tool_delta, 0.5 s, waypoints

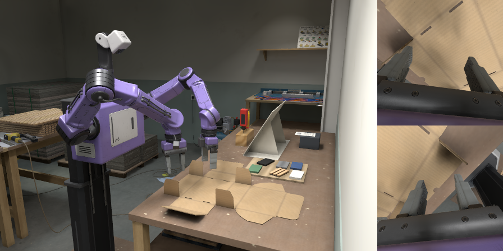R -62 473 1212, 4 100 3, -94 5 -35, 50. L 83 478 1297, -1 100 -1, 29 -1 -96, 94. Base. Camera 574, 0 23 97, 100 1 0

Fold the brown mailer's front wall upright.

R461485571505508592500 L547593565500502409500 B500500500
